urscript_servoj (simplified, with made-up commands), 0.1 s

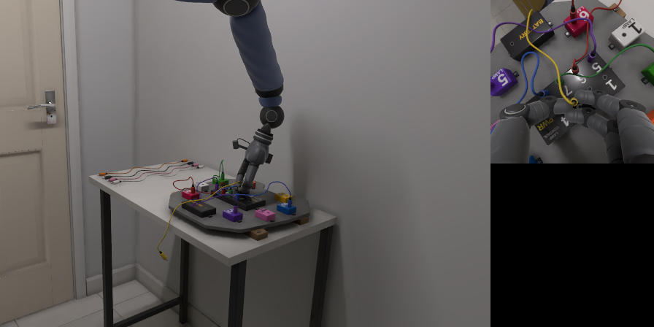R joints 83 49 -122 65 -63 28 81, 738 -559 874, -23 23 -94, 88 46 -10, 0, tips 0 -11 157, 15 13 160, -15 -1 156. Torso joints 914. Base. Camera -453 -1096 1335, 88 39 -27, 42 -91 6
servoj([1.4511, 0.8601, -2.1225, 1.1319, -1.1042, 0.4847, 1.4099])
rq_move(255)
set_thumb([0.000, -0.011, 0.157])
set_index([0.015, 0.013, 0.160])
set_middle([-0.015, -0.001, 0.156])
set_torso([0.914])
set_base([0.000, 0.000, 0.0000])

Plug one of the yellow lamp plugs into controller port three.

servoj([1.4367, 0.8614, -2.1180, 1.1375, -1.0761, 0.4456, 1.4277])
set_thumb([0.000, 0.012, 0.141])
set_index([0.015, -0.011, 0.146])
set_middle([-0.015, -0.010, 0.148])
set_torso([0.913])
